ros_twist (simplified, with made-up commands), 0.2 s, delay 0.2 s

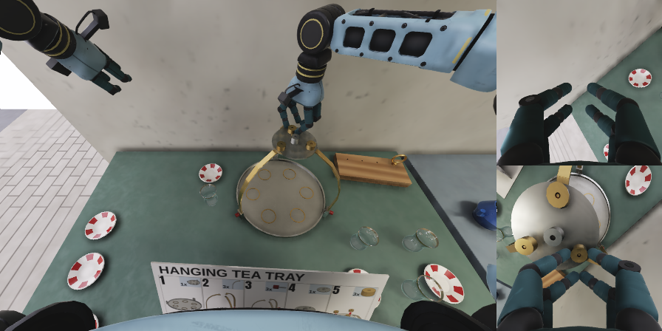R 534 -134 299, 0 0 -100, 74 68 0, 22, tips 19 -19 130, 19 19 131, -19 7 127, -19 -7 127. L 579 327 409, 64 0 -77, -54 -71 -45, 21, tips 19 18 131, 19 -18 131, -19 -18 131, -19 18 131. Base. Head 0 52. Camera 129 1 635, 61 0 -79, 0 -100 0

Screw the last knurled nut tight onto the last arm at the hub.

right_twist: {linear: {x: 0.002, y: 0.038, z: 0.000}, angular: {x: 0.00, y: 0.01, z: 2.16}}
right_gripper: {position: 0.028}
right_thumb: {thumb_x: 0.000, thumb_y: 0.000, thumb_z: 0.000}
right_index: {index_x: 0.000, index_y: 0.000, index_z: 0.000}
right_middle: {middle_x: 0.000, middle_y: 0.033, middle_z: 0.010}
right_ring: {ring_x: 0.000, ring_y: -0.033, ring_z: 0.010}
left_twist: {linear: {x: 0.000, y: 0.000, z: 0.000}, angular: {x: 0.00, y: 0.00, z: 0.00}}
left_gripper: {position: 0.021}
left_thumb: {thumb_x: 0.000, thumb_y: 0.000, thumb_z: 0.000}
left_index: {index_x: 0.000, index_y: 0.000, index_z: 0.000}
left_middle: {middle_x: 0.000, middle_y: 0.000, middle_z: 0.000}
left_ring: {ring_x: 0.000, ring_y: 0.000, ring_z: 0.000}
cmd_vel: {linear: {x: 0.000, y: 0.000}, angular: {z: 0.00}}
head: {pan: 0.00, tilt: 0.00}
